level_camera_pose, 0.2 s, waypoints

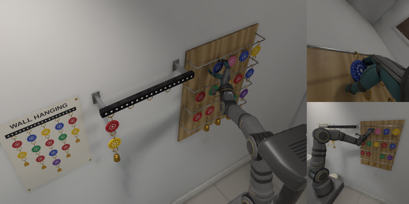R 288 860 1146, -56 0 83, 63 -65 43, 51, tips 13 7 105, 18 71 106, 3 69 106. Base. Camera 2167, 0 69 72, 100 -1 0
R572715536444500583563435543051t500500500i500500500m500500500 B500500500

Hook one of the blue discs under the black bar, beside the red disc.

R572715536444500583563435543033t500509500i500489500m500488500
